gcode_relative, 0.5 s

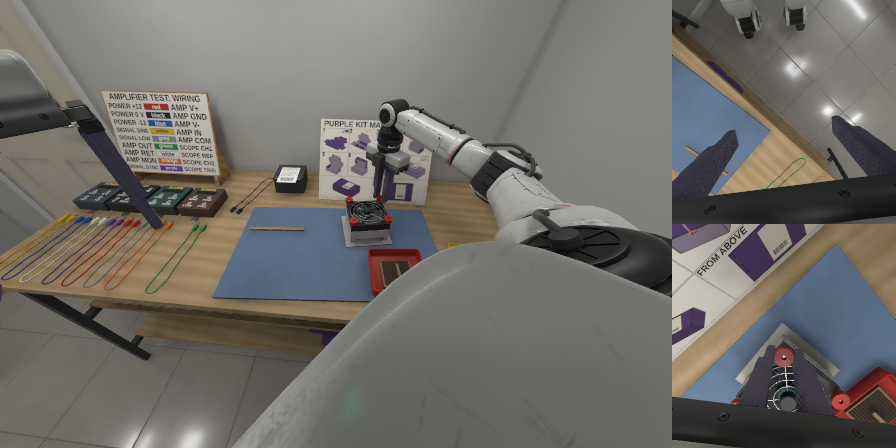R 438 -604 108, 0 0 -100, -98 17 0, 25. L 441 15 363, 0 0 -100, 0 100 0, 128. Base. Head -47 43. Camera 127 -60 548, 50 -53 -68, -73 -69 0

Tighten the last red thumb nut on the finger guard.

T1 G91 G1 X-0.3 Y-0.1 Z-0.2 A-0.1 B0.3 C-59.9 S0.0
